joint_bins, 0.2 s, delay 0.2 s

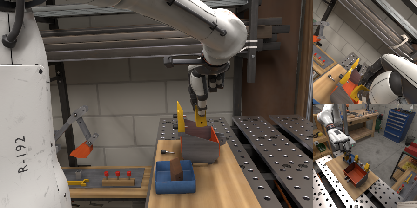R joints 32 -4 110 39 48 -87, 612 -176 1171, 29 -1 -96, 94 20 28, 6, tips 22 51 176, 33 78 178, 9 79 177, -14 60 80, -31 59 73. Torso joints 513. Base. Camera -135 -185 1373, 95 18 -24, 18 -98 -5

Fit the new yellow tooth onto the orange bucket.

113 124 127 83 105 202 0 128 128 128 128 128 128 128 128 128 128 128 128 128 128 128 128 128 128 128
